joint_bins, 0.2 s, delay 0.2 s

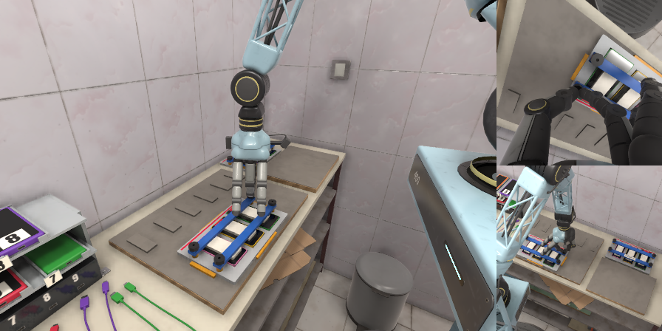R joints 35 34 18 129 -29 22 -100, 526 -160 78, -1 0 -100, -32 95 0, 0, tips 0 -13 176, 30 112 167, 0 9 179, -30 114 166. Torso joints 481. Camera 309 418 447, 33 -84 -43, -93 -37 1

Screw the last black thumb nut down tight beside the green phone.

111 127 109 127 157 127 185 0 128 128 128 128 126 129 128 128 128 128 125 130 128
